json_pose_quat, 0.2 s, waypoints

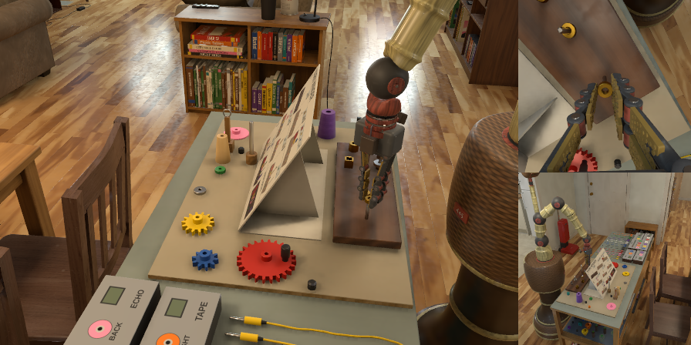R 461 21 106, 0 0 -100, -61 80 0, 20. Base. Camera 886 885 751, -16 -83 -53, -98 19 0
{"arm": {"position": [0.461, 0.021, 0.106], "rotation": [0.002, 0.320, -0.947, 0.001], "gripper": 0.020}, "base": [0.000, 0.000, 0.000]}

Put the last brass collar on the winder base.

{"arm": {"position": [0.462, 0.021, 0.093], "gripper": 0.014}}
